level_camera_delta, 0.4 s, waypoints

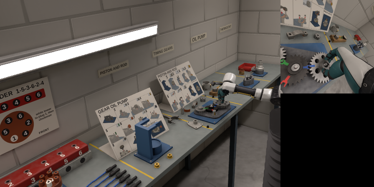R 510 807 1719, 0 100 1, 1 -1 100, 29, tips 16 26 124, 24 71 125, 6 69 125, -10 43 56, -22 42 51. Base. Camera 1695, -3 38 93, 100 9 0

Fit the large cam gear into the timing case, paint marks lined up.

R501505499500500500485t505539482i497478493m499481491r500500500l501499501 B500500500
